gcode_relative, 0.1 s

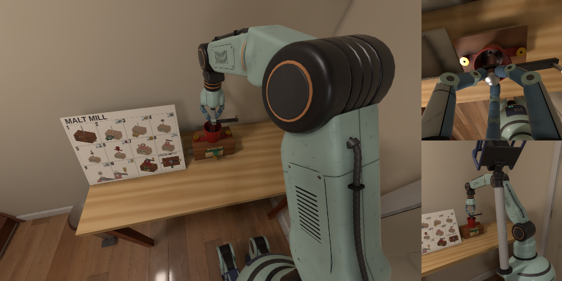R 527 97 1008, 0 0 -100, -64 -77 0, 19, tips 0 -17 145, 18 4 145, -10 13 145. Base. Camera 51 196 1458, 62 -12 -77, -19 -98 0

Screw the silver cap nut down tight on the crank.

G91 G1 X0.0 Y0.0 Z0.0 A0.0 B0.0 C3.5 S4.8
M100 (thumb) -1.0 -10.0 6.0
M100 (index) 15.9 5.1 10.0
M100 (middle) -8.1 14.0 10.0
